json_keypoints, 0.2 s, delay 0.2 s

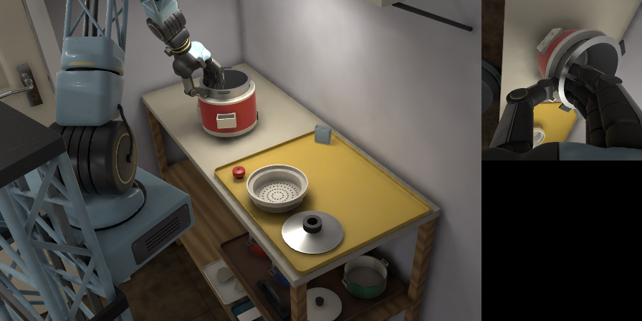R 679 353 174, 39 -3 -92, 92 -6 39, 1, tips 0 -15 175, 30 17 178, 0 9 177, -30 17 178. Camera -299 -736 949, 57 57 -59, 66 -75 -8
{"arm": {"points": [631.6, 357.3, 284.3, 669.1, 353.8, 169.8, 688.5, 352.6, 178.2], "thumb": [0.0, -15.2, 174.8], "index": [30.3, 17.3, 178.4], "middle": [0.0, 9.3, 177.5], "ring": [-30.3, 17.3, 178.2]}}

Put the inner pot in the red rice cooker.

{"arm": {"points": [631.7, 357.8, 307.3, 662.3, 354.7, 189.8, 696.4, 352.5, 204.6], "thumb": [0.0, -24.9, 174.6], "index": [30.3, 25.7, 176.9], "middle": [0.0, 21.6, 177.0], "ring": [-30.3, 24.6, 177.1]}}
